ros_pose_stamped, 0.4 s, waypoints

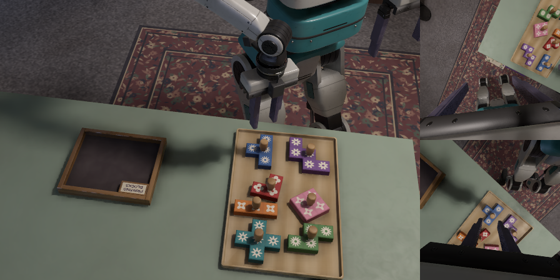R 325 -340 150, 0 -1 -100, 4 100 -1, 44. L 345 14 282, 0 0 -100, 0 -100 0, 128. Base. Camera 1021 -834 1098, -57 28 -77, 44 90 0
right_pose: {position: {x: 0.3254, y: -0.3402, z: 0.1498}, orientation: {x: -0.018, y: -1.000, z: 0.003, w: 0.002}}
right_gripper: {position: 0.0440}
left_pose: {position: {x: 0.3455, y: 0.0137, z: 0.2817}, orientation: {x: -1.000, y: 0.000, z: 0.000, w: 0.000}}
left_gripper: {position: 0.1280}
base: {forward: 0.0000, left: 0.0000, turn_left: 0.000}

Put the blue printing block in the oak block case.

right_pose: {position: {x: 0.3244, y: -0.3300, z: 0.1008}, orientation: {x: -0.245, y: -0.970, z: 0.000, w: 0.000}}
left_pose: {position: {x: 0.3454, y: 0.0138, z: 0.2818}, orientation: {x: -1.000, y: 0.000, z: 0.000, w: 0.000}}
base: {forward: -0.0001, left: 0.0000, turn_left: 0.000}
